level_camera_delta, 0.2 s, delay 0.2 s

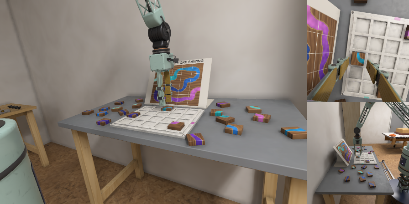R 44 209 822, 0 100 1, -50 0 -86, 66. Base. Camera 1102, -3 25 97, 99 11 0

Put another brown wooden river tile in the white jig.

R440486528500495500500 B500500500
